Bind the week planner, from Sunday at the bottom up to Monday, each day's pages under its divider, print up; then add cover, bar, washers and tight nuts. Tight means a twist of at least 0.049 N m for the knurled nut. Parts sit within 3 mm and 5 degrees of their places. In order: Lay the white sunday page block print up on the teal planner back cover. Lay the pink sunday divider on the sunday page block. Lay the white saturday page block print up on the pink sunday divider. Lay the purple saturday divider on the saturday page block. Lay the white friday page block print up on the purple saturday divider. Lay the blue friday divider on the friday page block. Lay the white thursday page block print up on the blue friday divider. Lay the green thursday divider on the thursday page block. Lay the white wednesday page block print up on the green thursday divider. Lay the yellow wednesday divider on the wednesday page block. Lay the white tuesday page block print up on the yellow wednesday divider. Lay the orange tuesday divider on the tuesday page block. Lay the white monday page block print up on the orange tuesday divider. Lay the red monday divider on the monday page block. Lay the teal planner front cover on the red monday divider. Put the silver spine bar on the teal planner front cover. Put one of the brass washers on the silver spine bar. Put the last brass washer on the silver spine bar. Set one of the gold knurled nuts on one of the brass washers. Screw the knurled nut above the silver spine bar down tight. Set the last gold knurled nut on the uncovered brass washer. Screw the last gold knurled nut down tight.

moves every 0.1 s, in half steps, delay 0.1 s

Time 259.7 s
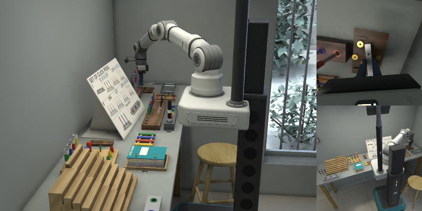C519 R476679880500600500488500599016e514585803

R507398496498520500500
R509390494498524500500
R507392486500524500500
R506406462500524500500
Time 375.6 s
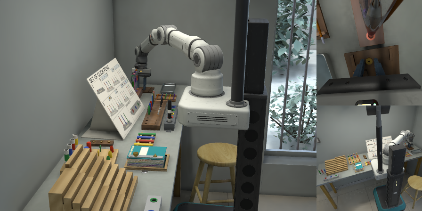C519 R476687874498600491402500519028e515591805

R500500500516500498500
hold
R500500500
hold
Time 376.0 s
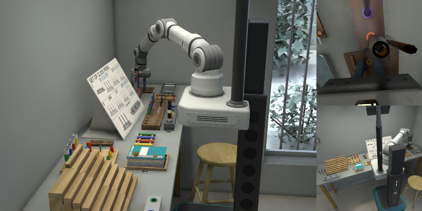C519 R476687875500600500402500519028e513582802

hold
hold
R500500498
R499500496500500500495
hold
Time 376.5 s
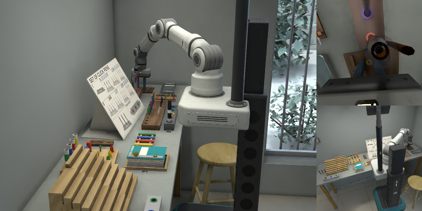C519 R476687874500600500402500519028e513582802

R500500500500500500495
hold
R500500500500500500495
hold
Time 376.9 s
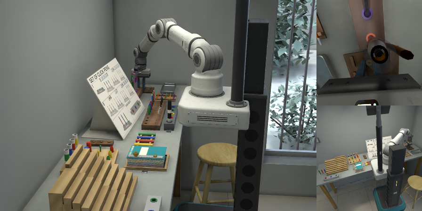C519 R476687874500600500402500519020e513582802

hold
R500498500500500500505
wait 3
R502488500
R502474500
R502450502
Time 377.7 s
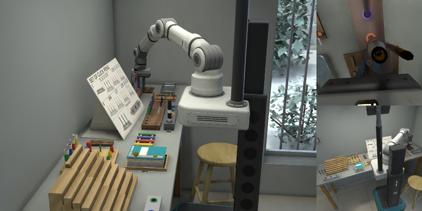C519 R476687874500600500402500519019e513581802

R503432503
R505412505502500500500
R509398502
R510388498502500502500
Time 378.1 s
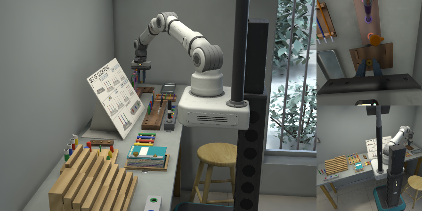C519 R477673875500600501402500519019e515572800

R508390492
R508402465500496500500
R508422437500492500500
R508450408500490500500
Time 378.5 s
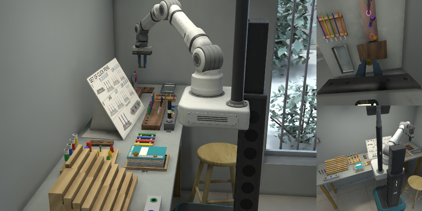C519 R479650872499600502402498518019e518555794

R506476392498488498500
R505494386498486498500
R505498386498486498500
R506498384498484498500
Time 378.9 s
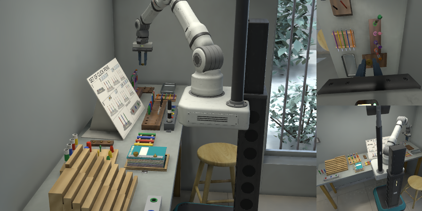C519 R480643850499600502400499509019e521536780

R506498384498484498500
R505498386498482498500
R503498387498482498500
R500498385498480498500
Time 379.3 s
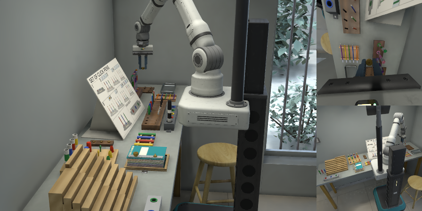C519 R481643825500600501400500497019e522524766

R500498385498478500500
R501498387498476500500
R499500387498472500500
R495500388498466500500
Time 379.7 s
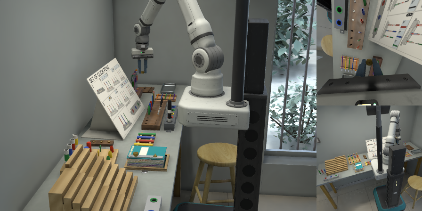C519 R481642801500600501402500481019e524516752

R493498389498464500500
R493498389498462500500
R491500389500460500500
R489500390500460500500
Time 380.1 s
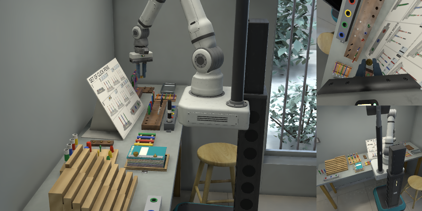C519 R480642776500600500410500456019e526511740

R487500390498462498500
R487498390498462500500
R487500388498460500500
R489502388498460500500
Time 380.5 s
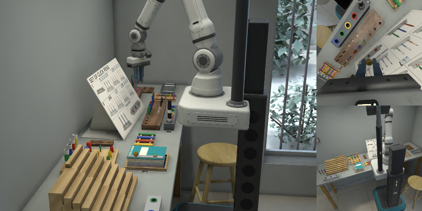C519 R478642753500600501427501432019e528508729

R489504390498462500500
R491506389498462500500
R497508388498460500500
R501512389498460500500
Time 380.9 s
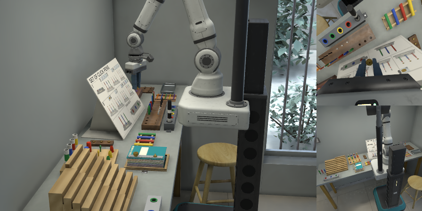C519 R476643729500600501449500414019e528507720

R504516390498462500500
R507520390498462498500
R511520389498460498500
R516522392498460500500
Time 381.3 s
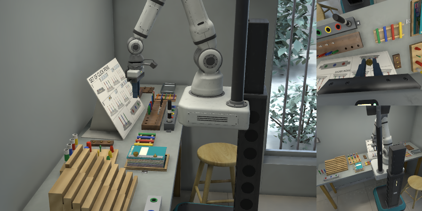C519 R477647705500600500477500403019e526508711

R521526393498462500500
R523530394498462500500
R525532394498460500500
R529534395498460500500
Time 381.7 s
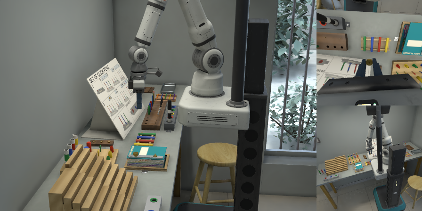C519 R482652682500600500506500400019e522511699

R530534397500462498500
R530534397500462498500
R529534395498462500500
R531534394498464500500
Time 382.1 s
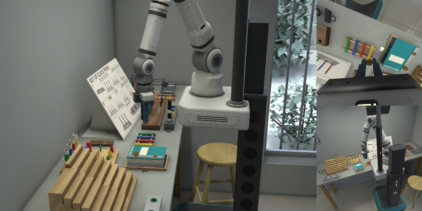C519 R489659660500600501534501406019e519516684

R529532395498466500500
R527530393498468498500
R522526392498472498500
R520522401500474500500
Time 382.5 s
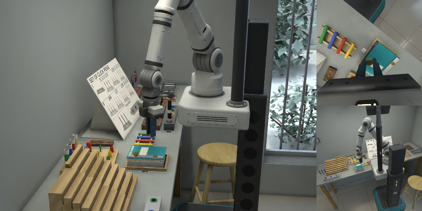C519 R495666638500600500557500418019e520522668

R516518416500478500500
R511512440498484500500
R506506464498490500500
R502502483
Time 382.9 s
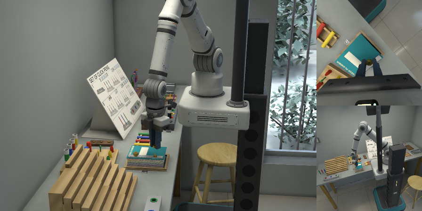C519 R499670620500600500570500428019e522529657

hold
hold
hold
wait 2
R496502493
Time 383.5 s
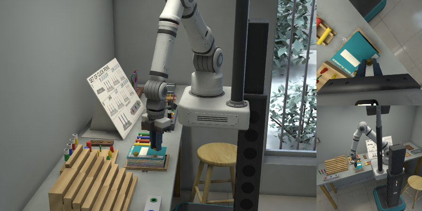C519 R500670618500600500571500430019e523529656

R494504485
R494508485
R496512493500498500500
R499512496
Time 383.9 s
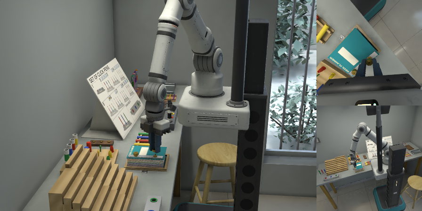C519 R499672616500600500571500430019e522531655

R500512498
R500512500
R500512502
R500512502
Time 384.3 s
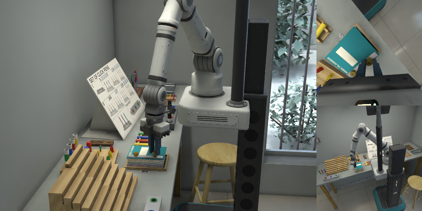C519 R498674615500600500572500430019e521533653

hold
hold
hold
R500500500500546500490
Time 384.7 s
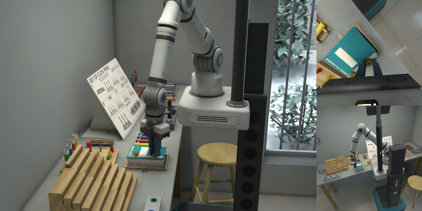C519 R499675616500600500572500430019e521533653

R500500500500594500500
R498500500500612500500
R500500500500612500500
R500500498500612500500
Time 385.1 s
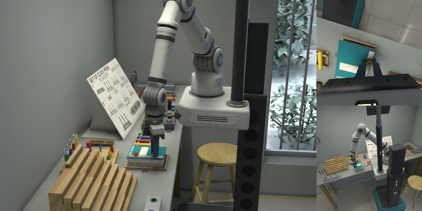C519 R499675616500600500515500401019e521534653

R500500498500612500500
R500500498500612500500
R500500498498612500500
R500500498498612500500
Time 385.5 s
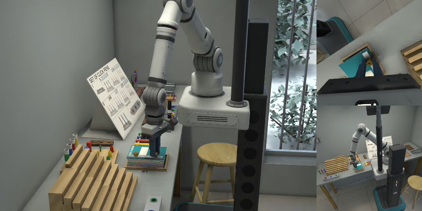C519 R499675616500600500437500422019e521534653

R500500498500612500500
R499500496500612500500
R497500497498612500500
R497500497498612500500
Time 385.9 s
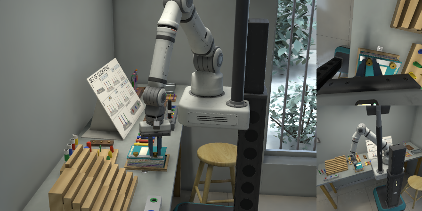C519 R499675616500600501400500494019e521534652

R497500497498612500500
R497500497498612500500
R497500497498612500500
R498500498500612500500
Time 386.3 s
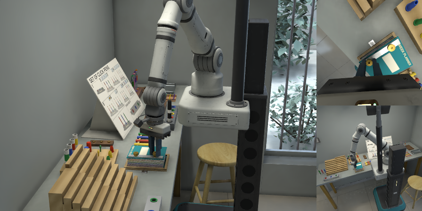C519 R499675616500600500428500570019e521534653

R498500498500612500500
R498500498500612500500
R498498498500612502500
R498498498500612502500
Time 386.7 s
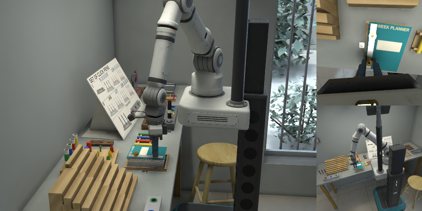C519 R499675616501600500504500600019e521534653

R498500498498612500500
R498500498498612500500
R498500498500614500500
R498498498500612500500
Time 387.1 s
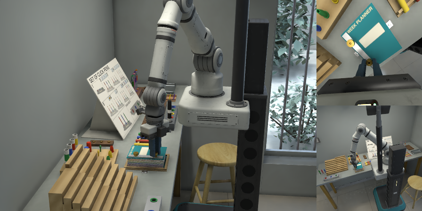C519 R499675616500600500576500565019e521534653

R498498498498612500500
R498500498498612502500
R498500498500604502500
R498500498500566500500
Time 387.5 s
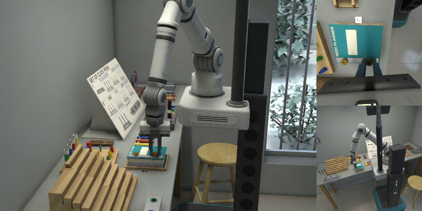C519 R499675616500600500599500488019e521534653

hold
R498498498498504500500
hold
hold
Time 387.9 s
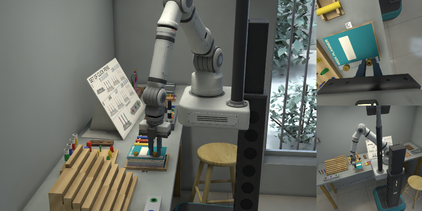C519 R499675616500600500595500468019e521534653

R498500498500500502510
R498500498500500502507
R498500498500498500500
hold
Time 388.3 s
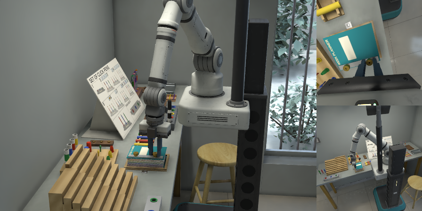C519 R499675616500600500595500468025e521534652

R500498500500492500500
R500498500500454500500
R500500500500412500500
R500500500500392500500
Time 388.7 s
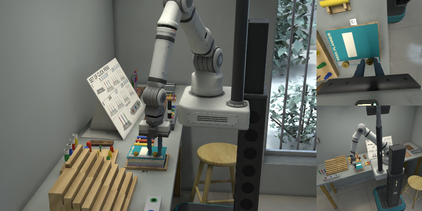C519 R498675615500600500600500491026e521534653

R500500500500388500500
R500500500500388500500
R500500500500388500500
R500500500500386500500
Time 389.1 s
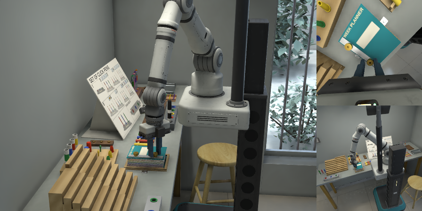C519 R498675615500600500574500567026e521534652

R500500500500386500500
R500500502500388500500
R500500502500388500500
R500498500500388500500
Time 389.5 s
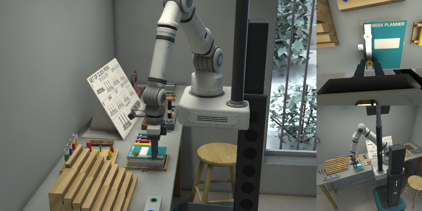C519 R498676616500600500500500600026e521534652

R500498500500388500500
R500500500502388500500
R500500500502388500500
R500500500500388500500
